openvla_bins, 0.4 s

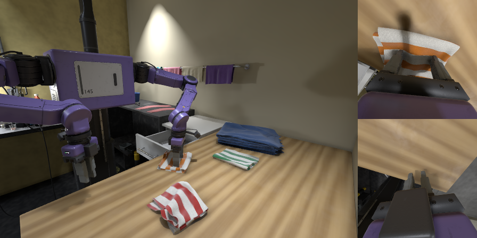R -301 189 535, 6 97 24, -25 25 -94, 20. L -3 198 786, -1 97 26, -23 25 -94, 72. Base. Camera 1230, 1 -97 -26

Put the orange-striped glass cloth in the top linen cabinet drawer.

128 128 128 128 128 128 55 148 122 152 127 167 139 195 128 128 128
